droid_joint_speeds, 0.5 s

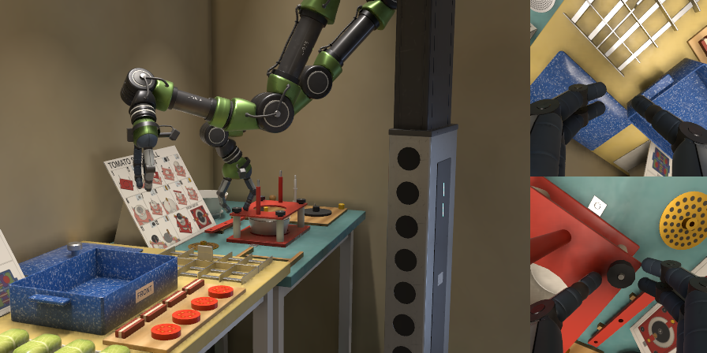R joints -49 37 34 -1 -111 -1, 406 155 107, 0 0 -100, 63 77 0, 40, tips 0 -27 145, 12 32 146, -12 28 147. L joints 48 18 90 -42 -106 -98, 354 630 253, 0 0 -100, -79 61 0, 27, tips 0 23 145, 12 -21 147, -12 -21 147. Torso joints 814. Base. Camera -738 1901 536, 51 -85 -16, -86 -51 0

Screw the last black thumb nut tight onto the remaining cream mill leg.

[-0.09, -0.05, 0.10, -0.40, 0.03, -0.59, 0.70, 0.000, 0.000, 0.000, 0.000, -0.023, 0.000, 0.000, 0.000, 0.000, 0.00, 0.00, 0.01, 0.00, 0.00, 0.00, 0.79, 0.000, 0.000, 0.000, 0.000, 0.000, 0.000, 0.000, 0.000, 0.000, 0.000, 0.000, 0.000, 0.002]
